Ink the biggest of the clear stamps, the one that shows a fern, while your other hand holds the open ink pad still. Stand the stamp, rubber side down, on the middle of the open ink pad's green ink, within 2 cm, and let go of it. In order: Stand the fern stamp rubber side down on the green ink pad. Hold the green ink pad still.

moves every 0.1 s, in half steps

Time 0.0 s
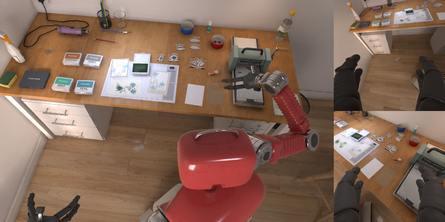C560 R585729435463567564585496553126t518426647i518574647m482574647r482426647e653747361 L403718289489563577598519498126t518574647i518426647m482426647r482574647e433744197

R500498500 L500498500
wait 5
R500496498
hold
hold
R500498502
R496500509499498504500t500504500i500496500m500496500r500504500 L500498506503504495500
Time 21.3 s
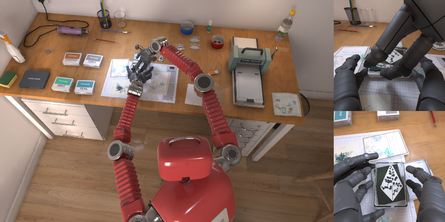C560 R456778497443581512521500598080t518451646i518547647m482549647r482451647e546740430 L460782488502541591600500498126t518574647i518426647m482442647r482559647e446771354

Rm500501500r500499500
hold
R500492498
R502482499
R504468501
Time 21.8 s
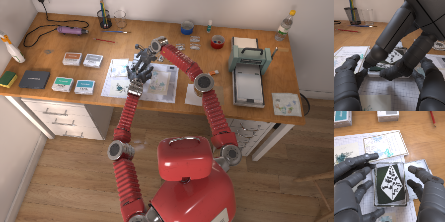C560 R457777497443581512521500598083t518450646i518550647m482550647r482450647e546739429 L460782488502541591600500498126t518574647i518426647m482442647r482559647e446771354

R507454504
R517442506
R531428510
R544422513
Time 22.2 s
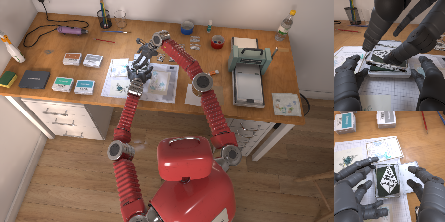C560 R460766499443581512521500598083t518450646i518550647m482550647r482450647e543736428 L460782488502541591600500498126t518574647i518426647m482442647r482559647e446771354

R554426516
R560440517
R558450516
R550462513
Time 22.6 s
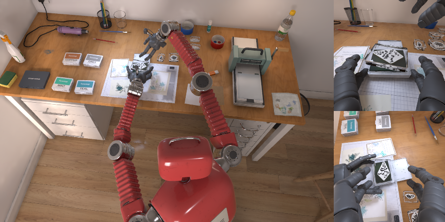C560 R471753502442581512521500598083t518450646i518550647m482550647r482450647e540731425 L460782488502541591600500498126t518574647i518426647m482442647r482559647e446771354

R539474508e489494493
R526484502e495496497
hold
hold
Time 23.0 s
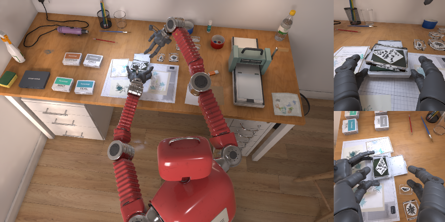C560 R477750504443581512521500598083t518450646i518550647m482550647r482450647e539730424 L460782488502541591600500498126t518574647i518426647m482442647r482559647e446771354

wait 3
Lm500504500r500497500
Lm500500501r500500501
Lt500501500m500499500r500501500
L501494496m500499500
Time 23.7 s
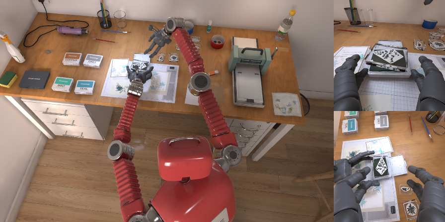C560 R477750503443581512521500598083t518450646i518550647m482550647r482450647e539730424 L460782488502541591600500498126t518575647i518426647m482441648r482561648e446771354

L501492494t500501500m500499500r500501500
L502488492m500499500
L501482488m500497500r500503500
L500474482m500493500r500507500
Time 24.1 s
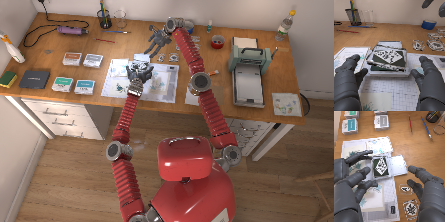C560 R477750504443581512521500598083t518450646i518550647m482550647r482450647e539730424 L460779486502541591600500498126t518575647i518426647m482439647r482563647e444771353

L501464471t500499500m500489499r500510499
L499452463m500489499r500509499
L500442452
L499436446
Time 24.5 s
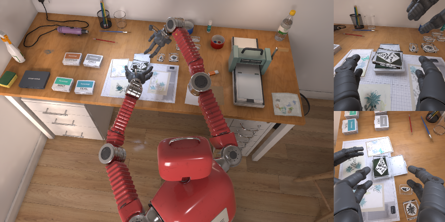C560 R477750504443581512521500598083t518450646i518550647m482550647r482450647e539730424 L460770478502541591600500498126t518574647i518426647m482426646r482574646e436770350

L500438444
L500446451
L501460463
L500472473
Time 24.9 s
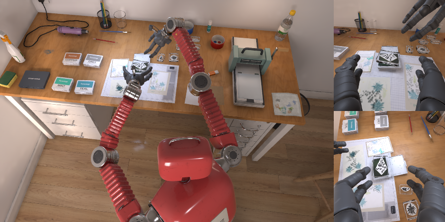C560 R477750503443581512521500598083t518450646i518550647m482550647r482450647e539730424 L459760469502541591600500498126t518574647i518426647m482426646r482574646e429768346

L502484484
hold
hold
hold
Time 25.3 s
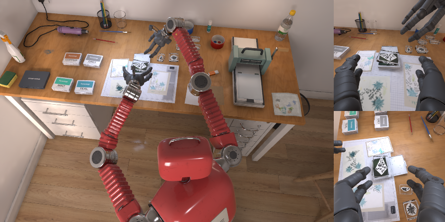C560 R477750504443581512521500598083t518450646i518550647m482550647r482450647e539730424 L459759468502541591600500498126t518574647i518426647m482426646r482574646e427768346

hold
hold
hold
hold
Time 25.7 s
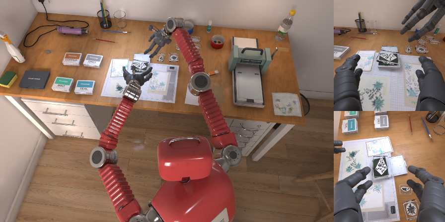C560 R477750504443581512521500598083t518450646i518550647m482550647r482450647e539730424 L459759468502541591600500498126t518574647i518426647m482426646r482574646e428768346

hold
hold
hold
hold
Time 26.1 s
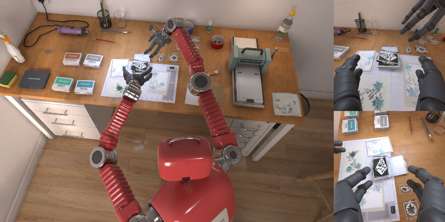C560 R477750504443581512521500598083t518450646i518550647m482550647r482450647e539730424 L459759468502541591600500498126t518574647i518426647m482426646r482574646e428768346

done
